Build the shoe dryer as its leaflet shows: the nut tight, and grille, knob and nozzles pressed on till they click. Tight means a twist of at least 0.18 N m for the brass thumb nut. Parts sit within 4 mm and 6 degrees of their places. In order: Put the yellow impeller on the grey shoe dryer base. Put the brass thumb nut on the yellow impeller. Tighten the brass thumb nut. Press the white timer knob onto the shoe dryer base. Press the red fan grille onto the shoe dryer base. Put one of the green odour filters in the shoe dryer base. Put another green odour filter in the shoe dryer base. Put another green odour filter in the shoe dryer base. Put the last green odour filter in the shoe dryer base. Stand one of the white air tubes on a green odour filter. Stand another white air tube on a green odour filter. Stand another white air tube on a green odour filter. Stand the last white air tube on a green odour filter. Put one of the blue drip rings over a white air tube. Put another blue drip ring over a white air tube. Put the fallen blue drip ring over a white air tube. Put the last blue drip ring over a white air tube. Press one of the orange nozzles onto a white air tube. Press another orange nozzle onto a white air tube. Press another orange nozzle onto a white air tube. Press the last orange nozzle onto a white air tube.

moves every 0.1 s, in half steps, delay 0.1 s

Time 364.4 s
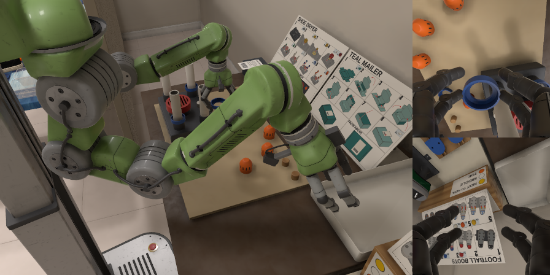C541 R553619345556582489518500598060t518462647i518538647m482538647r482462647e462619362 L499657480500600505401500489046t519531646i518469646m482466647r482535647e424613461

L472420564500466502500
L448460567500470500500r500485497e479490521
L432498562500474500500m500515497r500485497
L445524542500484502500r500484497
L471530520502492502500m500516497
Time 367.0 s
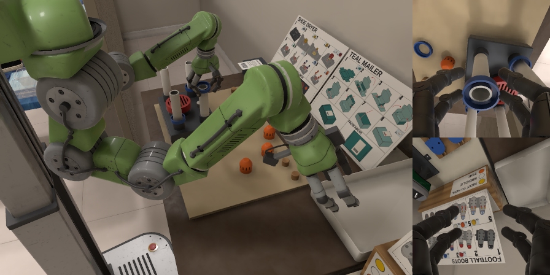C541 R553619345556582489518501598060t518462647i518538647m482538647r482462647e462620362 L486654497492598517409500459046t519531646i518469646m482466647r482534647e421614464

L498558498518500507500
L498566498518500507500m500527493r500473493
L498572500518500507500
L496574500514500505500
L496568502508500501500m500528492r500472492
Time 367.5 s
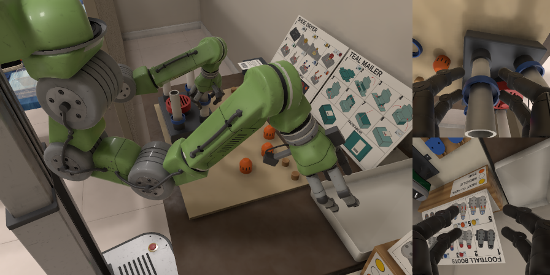C541 R553619345556582489518501598060t518462647i518538647m482538647r482462647e462620362 L486669498485594531409499459046t519531646i518469646m482467647r482534647e421624461

L496556502
L496542502m500529492r500471492
L496528500500502500500
hold
L498504500m500530491r500470491
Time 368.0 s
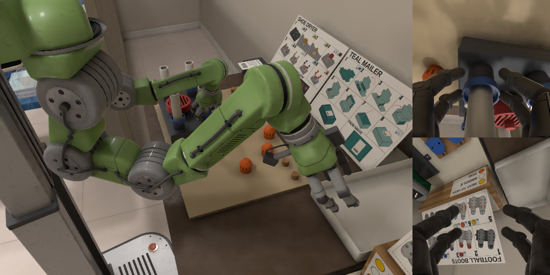C541 R553619345556582489518500598060t518462647i518538647m482538647r482462647e462620362 L486683498484592535409500459046t519531646i518469646m482467647r482533647e420630460

hold
Lm500531491
Lt500504500i500496500m500527492r500473492
Lt500509500i500490500m500522494r500479494
Lt500512500i500488500m500517495r500483495
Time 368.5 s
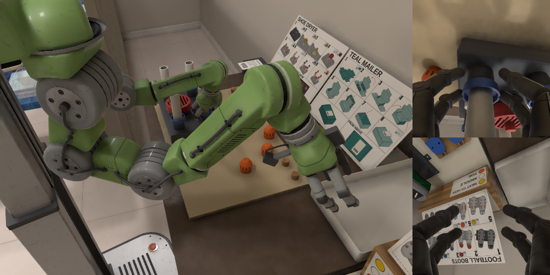C541 R553619345556582489518501598060t518462647i518538647m482538647r482462647e462620362 L486684498484592535409500459047t519532646i518469646m482467647r482533647e420630460

Lm500515496r500485496
Lm500513497r500487497
Lm500512497r500488497
Lm500510498r500490498
Lm500508498r500492498
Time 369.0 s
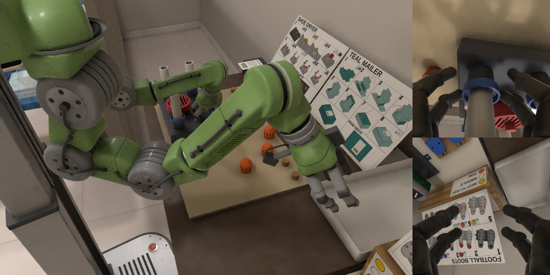C541 R553619345556582489518501598060t518462647i518538647m482538647r482462647e462620362 L486684498484592535409500459070t519544646i518457646m482466646r482534646e420630460

Lm500506499r500494499
Lm500505499r500495499
Lm500503499r500497499
Lm500501499r500498500
Lm500499500r500500501
Lm500498500r500501500
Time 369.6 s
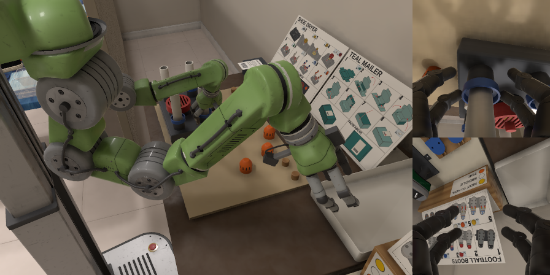C541 R553619345556582489518501598060t518462647i518538647m482538647r482462647e462620362 L486684498484592535409500459071t519544646i518457646m482465646r482535646e420630460

Lm500497501r500503500
Lm500496501r500504500
Lm500494500r500506500
Lm500495500r500506500
hold
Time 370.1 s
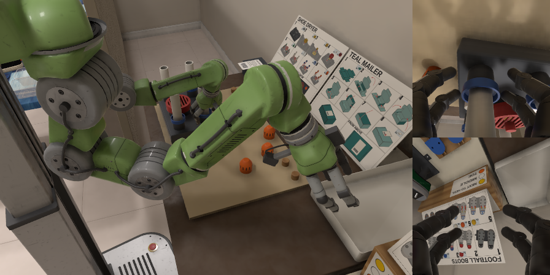C541 R553619345556582489518501598060t518462647i518538647m482538647r482462647e462620362 L486684498484592535409500459071t519544646i518457646m482460646r482539646e420630460

hold
hold
L498472500t500501500i500498500m500498500r500502500
L498440500
L498408500
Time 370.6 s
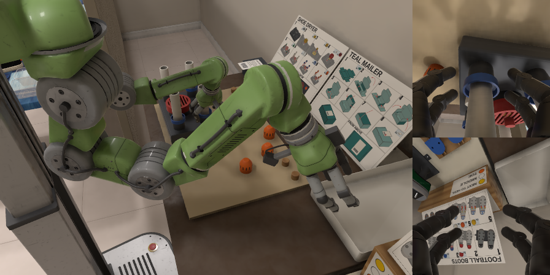C541 R553619345556582489518501598060t518462647i518538647m482538647r482462647e462620362 L486680498485592535409500459072t519544646i518456647m482456646r482544646e420629460

L496384500
L498370502500502500500
L501374510498508500500
L514398537496522500500
L528428566492538499500
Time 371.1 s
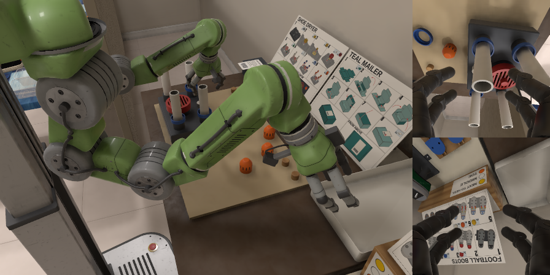C541 R553619345556582489518500598060t518462647i518538647m482538647r482462647e462620362 L486648499488593535407501464073t519545646i518455646m482456646r482545646e422615461

L539464583490550499500
L547494585490556499500e533502546
L553522572490558499500
L561538554490560499500
L564550532490562499500
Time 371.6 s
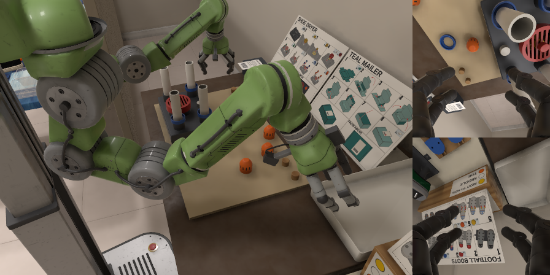C541 R553619346556582489518501598060t518462647i518538647m482538647r482462647e462620362 L500646520502596527401499513073t519545646i518455646m482456646r482545646e431613472

L567558518490564499500
L566566508490564501500
L560572502490562503500
L552582497492560503500
L546588499494558504500
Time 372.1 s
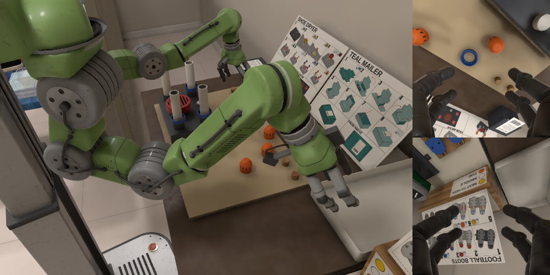C541 R553619345556582489518501598060t518462647i518538647m482538647r482462647e462620362 L518663523510599512425499566073t519545646i518455646m482456646r482545646e443615480

L534594498494552506500
L522596497496544506500
L510578499498532502500
L502552498500520500500
L498528498500510498500
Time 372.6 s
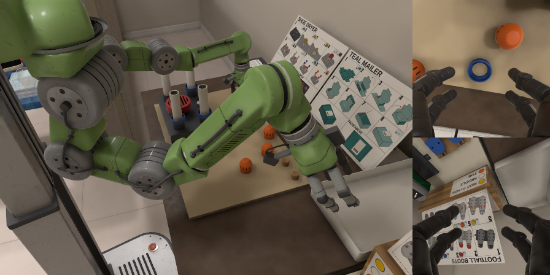C541 R553619345556582489518501598060t518462647i518538647m482538647r482462647e462620362 L525686523507600503456500590073t519545646i518455646m482456646r482545646e452614485

hold
hold
hold
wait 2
L498500498
hold
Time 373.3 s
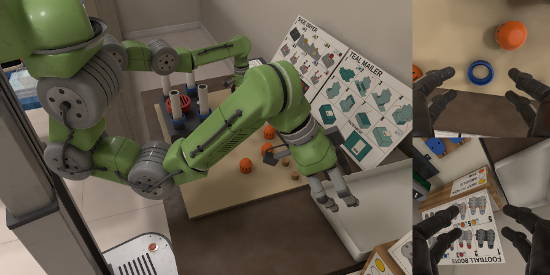C541 R553619345556582489518501598060t518462647i518538647m482538647r482462647e462620362 L525688523508600503459500591073t519545646i518455646m482456646r482545646e452615486

hold
L498498498
hold
hold
R498502500 L496502500
R498516500e502516500 L496516500e504514502
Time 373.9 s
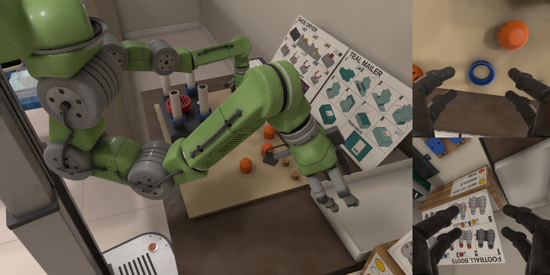C541 R553619345556582489518501598060t518462647i518538647m482538647r482462647e462620362 L525689523508600503459500591073t519545646i518455646m482456646r482545646e452615485

R496528500e502530500 L496528500e504530502
R496530500e502534500 L498530500e504534500
R498520500e502522500 L500518500e504520500
Le504504500
hold
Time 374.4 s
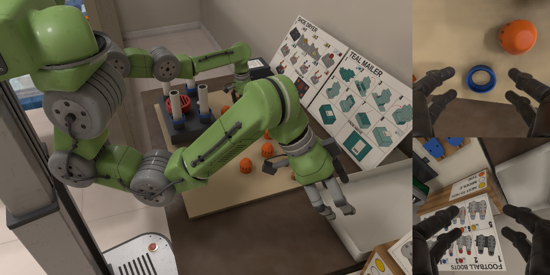C541 R553625345556582489518501598060t518462647i518538647m482538647r482462647e462626362 L525695523508600503459500591073t519545646i518455646m482456646r482545646e452621486

hold
L496500500
hold
L496508500t500495500i500505500m500505500r500495500
L496528498t500489500i500510500m500511500r500489500
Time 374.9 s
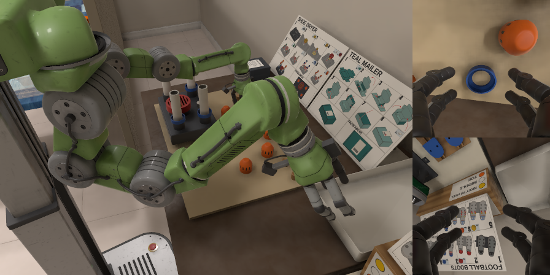C541 R553626345556582489518501598060t518462647i518538647m482538647r482462647e462626362 L525695523508600503459500591073t519545646i518455646m482456646r482545646e452621486

L496542498t500488500i500512500m500512500r500488500
L496542500t500498500i500503500m500503500r500496500
L496530500502500500500t500494499i500509499m500509499r500491499
L496514500t500497500i500503500m500500501r500500501
Li500504500m500506500r500495500
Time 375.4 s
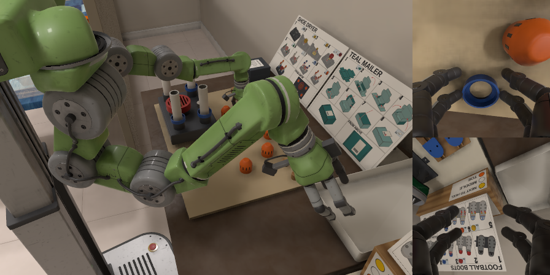C541 R553626345556582489518501598060t518462647i518538647m482538647r482462647e462626362 L525704523508600504459500591053t519534646i518466646m482464646r482535646e454620486

Lt500495499i500510498m500512498r500488498
L496504500t500491498i500516497m500518496r500481496
Li500516497
R498498502 Lt500504502i500495502m500503501r500496501
Lm500504500r500495501
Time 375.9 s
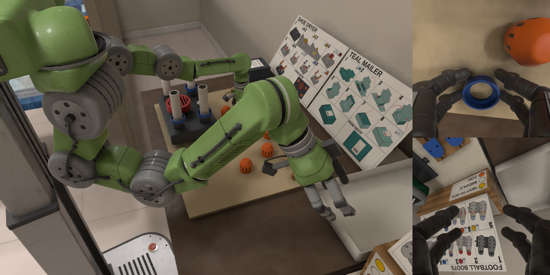C541 R553626345556582489518501598060t518462647i518538647m482538647r482462647e462626362 L525705523508600504459500591028t519524644i518480644m482466646r482535646e454620486

hold
R498496500 L496500500t500504500i500493501m500506499r500493499
R498484500e502488500 L496490500t499504500i500494501m500507499r500492499e502486502
R498472502e502474500 L496476498i500494501m500508499r500492499e502472502
R498468500e502470500 L496468498t499500500i500498500m500509499r500491499e502466502
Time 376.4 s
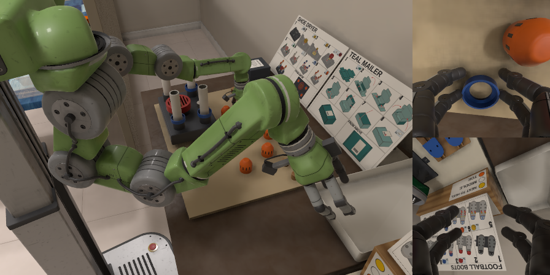C541 R553624345556582489518500598060t518462647i518538647m482538647r482462647e462625362 L525704523508600504459500591046t519531646i518470646m482465647r482535647e454619486

R496478498e500478500 L494476498t500499500i500501500e502474502
Re500492500 Lm500510499r500490499e502488502
Lm500511498r500489498
Lm500512498
Lr500488498
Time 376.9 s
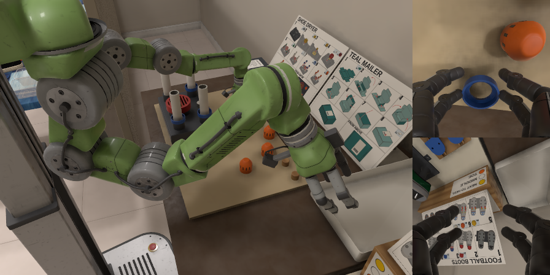C541 R553620345556582489518501598060t518462647i518538647m482538647r482462647e462621362 L525699522508600504459500591046t518531646i518469647m482465647r482534647e454614486

Lm500513498
Lm500514498r500487498
L496484500r500486497
L494462502m500515497
L490432503500502500500m500516497r500485497
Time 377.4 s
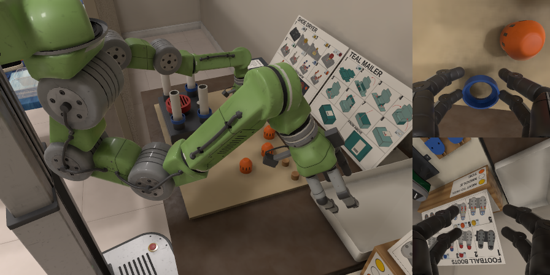C541 R553620345556582489518501598060t518462647i518538647m482538647r482462647e462621362 L525698523508600504459499591046t518531646i518469647m482465647r482534647e454615486

L479402511498506500500r500485497
L467384520498506500500m500517497r500484497e474498504
L450384529500506500500m500518496r500484496
L435392540500508502500r500483496
L423406549498510502500m500519496r500482496
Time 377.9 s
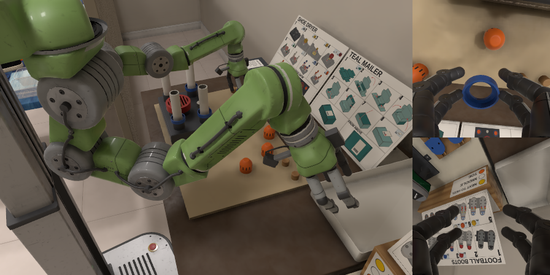C541 R553620345556582489518501598060t518462647i518538647m482538647r482462647e462620362 L518673527509599504463500593046t518531646i518469647m482466647r482534647e446617486

L412416554498510502500r500482496
L404428556498510502500m500520495r500481496
L396438553498510502500r500481495
L387446545500510504500m500521495r500480495
L382454534500510504500m500521495
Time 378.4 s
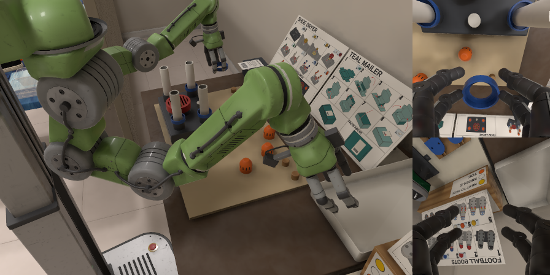C541 R553620345556582489518501598060t518462647i518538647m482538647r482462647e462620362 L494651540510599503472500596046t518531646i518469647m482466647r482534647e433613491

L376466524498508502500m500522495r500479495
L371478514498508502500m500522494
L368488501498508502500m500523494r500478495
L370500495498508502500r500478494
Re502502500 L376512492498506502500m500524494r500477494e436502460
